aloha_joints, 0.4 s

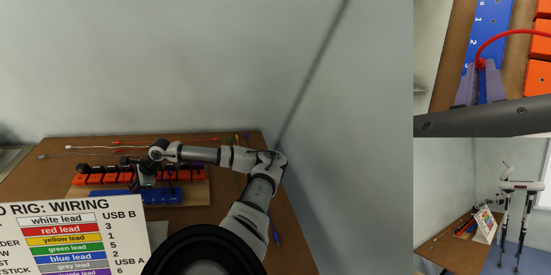R joints 43 74 -99 123 -86 58 -37, 549 273 881, -24 58 -78, 92 38 0, 11. Torso joints 684. Base. Camera 250 -3 1476, 69 -3 -72, -4 -100 0
[0.746, 1.290, -1.736, 2.150, -1.508, 1.017, -0.646, 0.10, 0.684, 0.000, 0.000, 0.000]

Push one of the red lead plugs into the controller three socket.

[0.749, 1.278, -1.759, 2.143, -1.525, 1.005, -0.656, 0.00, 0.684, 0.000, 0.000, 0.000]
